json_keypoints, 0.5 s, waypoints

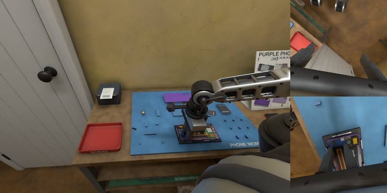R 254 -359 41, 0 0 -100, 84 -54 0, 24. L 300 150 305, 0 0 -100, 0 100 0, 110. Base. Head -35 39. Camera 110 -49 478, 63 -44 -64, -57 -82 0
{"right": {"points": [253.1, -359.1, 160.5, 234.8, -347.2, 40.4, 272.3, -371.0, 40.6]}, "left": {"points": [300.2, 150.1, 425.5, 300.2, 215.1, 305.5, 300.3, 85.1, 305.5]}, "base": [0.0, 0.0, 0.000], "head": [-0.611, 0.689]}

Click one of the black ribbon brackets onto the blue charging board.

{"right": {"points": [253.3, -359.0, 166.5, 234.7, -347.3, 46.5, 272.4, -370.8, 46.5]}, "left": {"points": [299.5, 150.4, 425.4, 299.5, 215.3, 305.4, 299.6, 85.3, 305.4]}, "head": [-0.609, 0.689]}
